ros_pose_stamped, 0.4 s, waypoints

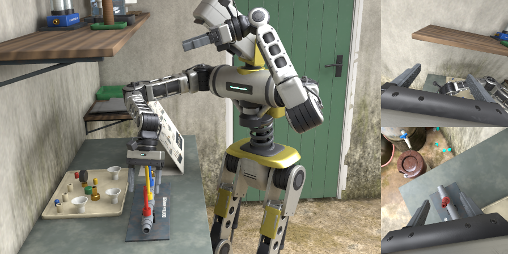R 546 -41 942, 34 19 -92, 51 -86 0, 73. L 431 59 1380, 68 -68 -28, -71 -70 -5, 110. Base. Camera 1276 879 1529, -68 -66 -32, -69 73 -3
right_pose: {position: {x: 0.5456, y: -0.0411, z: 0.9416}, orientation: {x: -0.945, y: -0.259, z: -0.192, w: 0.050}}
right_gripper: {position: 0.0731}
left_pose: {position: {x: 0.4314, y: 0.0590, z: 1.3805}, orientation: {x: 0.731, y: -0.323, z: 0.561, w: 0.215}}
left_gripper: {position: 0.1100}
base: {forward: 0.0000, left: 0.0000, turn_left: 0.000}

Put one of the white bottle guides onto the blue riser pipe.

right_pose: {position: {x: 0.5460, y: -0.1080, z: 0.9748}, orientation: {x: -0.933, y: -0.286, z: -0.209, w: 0.066}}
left_pose: {position: {x: 0.4312, y: 0.0590, z: 1.3805}, orientation: {x: 0.731, y: -0.323, z: 0.561, w: 0.214}}
